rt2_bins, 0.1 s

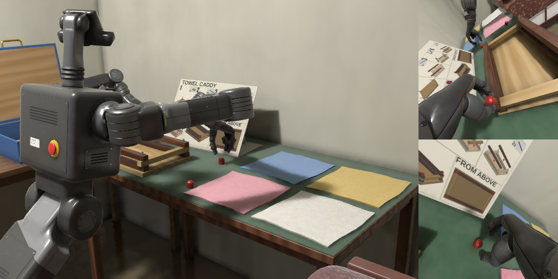R 592 -115 818, 0 0 -100, 97 -26 0, 39, tips 15 20 124, 24 74 125, 7 74 125, -10 40 66, -21 39 59. L 558 349 856, 0 0 -100, -17 99 0, 13, tips 16 -32 124, 26 -61 126, 7 -60 125, -10 -43 56, -22 -42 51. Base. Camera -675 -1132 1349, 73 62 -29, 64 -77 -3

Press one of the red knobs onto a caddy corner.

0 128 128 128 128 128 128 150 128 128 128 128 128 128 128 128 128 128 128 128 128 128 128 128 127 126 128 128 128 255 128 128 128 128 128 128 128 128 128 128 128 128 128 128 128 128 128 128
